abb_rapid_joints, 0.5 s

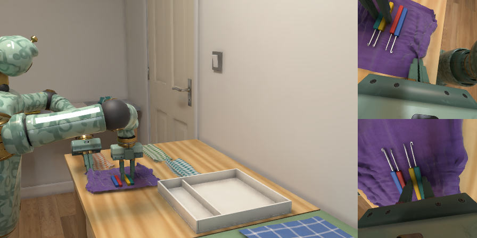R joints 117 10 -110 88 -104 86 -38, 536 -11 18, -1 0 -100, 100 -5 -1, 24. L joints 104 58 -103 131 -101 51 -35, 418 99 24, 0 -61 -79, -100 -1 1, 2. Torso joints 168. Base. Camera 189 -1307 521, 39 90 -21, 92 -40 -1
T_ROB_R: MoveAbsJ [116.9,10.1,-109.7,87.7,-103.8,86.5,-38.2], vmax, fine, tool0;
T_ROB_R: g_MoveTo 24.4;
T_ROB_L: MoveAbsJ [104.0,57.8,-102.8,131.1,-101.2,50.7,-35.3], vmax, fine, tool0;
T_ROB_L: g_MoveTo 2.0;
Set_torso [167.9];
Set_base [0.0,0.0,0.0];

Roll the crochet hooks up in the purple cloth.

T_ROB_R: MoveAbsJ [118.5,10.4,-109.1,87.9,-102.9,87.8,-39.0], vmax, fine, tool0;
T_ROB_R: g_MoveTo 22.3;
T_ROB_L: g_MoveTo 3.9;
